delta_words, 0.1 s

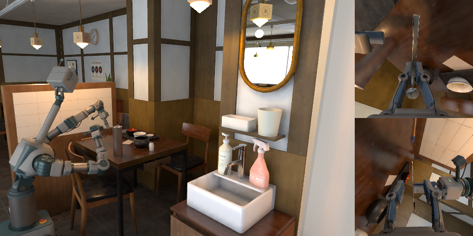R -642 538 2084, -11 28 95, -40 -89 22, 43. L -602 533 2173, 39 90 -21, -10 27 96, 7. Base. Camera 728, 0 20 98, 100 -1 0

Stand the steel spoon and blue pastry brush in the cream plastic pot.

R left 4 down 3 away 16 tipaway 0 L up 5 near 2 tipnear 1 ccw 1 tipright 1 close 7 B500500500
